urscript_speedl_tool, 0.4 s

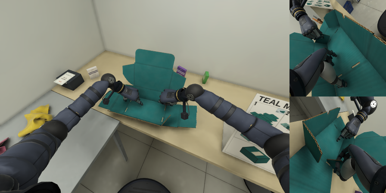R 122 551 425, 10 93 34, -96 0 29, 0, tips 18 37 106, 19 51 108, 7 45 62, -10 43 56, -22 42 51. L -68 589 468, 9 96 28, -96 1 28, 66, tips 14 9 123, 15 -100 125, 6 -44 74, -10 -40 66, -21 -39 60. Base. Head 6 49. Camera 604, 0 75 66, 100 0 0

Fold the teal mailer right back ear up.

speedl(in_tool([0.000, 0.001, 0.000, 0.00, 0.00, 0.00]), a=5) # right
rq_move(220) # right
set_thumb([-0.003, -0.036, 0.000]) # right
set_index([-0.005, 0.040, -0.003]) # right
set_middle([0.000, -0.002, 0.012]) # right
set_ring([0.000, -0.006, 0.010]) # right
set_little([-0.001, -0.003, 0.003]) # right
speedl(in_tool([0.000, 0.000, 0.000, 0.00, 0.00, 0.00]), a=5) # left
rq_move(119) # left
set_thumb([0.000, 0.000, 0.000]) # left
set_index([0.000, 0.005, 0.001]) # left
set_middle([0.000, 0.000, 0.000]) # left
set_ring([0.000, 0.000, 0.000]) # left
set_little([0.000, 0.000, 0.000]) # left
set_base([0.000, 0.000, 0.000])
set_head([0.00, 0.00])
